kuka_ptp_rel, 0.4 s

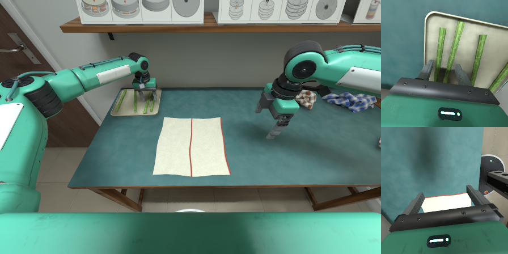R joints 111 60 -99 127 103 -91 -25, 446 -258 944, 0 0 -100, -100 -1 0, 110. L joints 89 30 -97 66 92 -82 38, 742 231 807, 2 0 -100, -3 100 -1, 57. Torso joints 510. Base. Head 0 50. Camera 132 -1 1296, 64 0 -77, 0 -100 0

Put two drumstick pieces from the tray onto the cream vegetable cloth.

L: PTP_REL {A1 -0.98, A2 -0.15, A3 -0.03, A4 -0.37, A5 -0.52, A6 0.79, A7 -0.15}
